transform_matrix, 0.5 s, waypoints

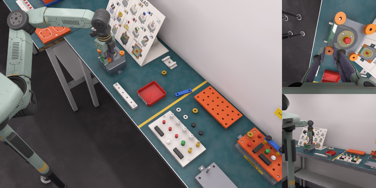R 667 -104 120, 0 0 -100, 100 -2 0, 23. Base. Camera 44 -779 1144, 44 34 -83, 58 -81 -3
matrix: 0.022 1.000 -0.003 0.667 1.000 -0.022 -0.004 -0.104 -0.004 -0.003 -1.000 0.120; gripper: 0.023
base: 0.000 0.000 0.000

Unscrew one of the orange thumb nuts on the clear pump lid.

matrix: 0.038 0.999 -0.003 0.668 0.999 -0.038 -0.004 -0.104 -0.004 -0.003 -1.000 0.119; gripper: 0.034
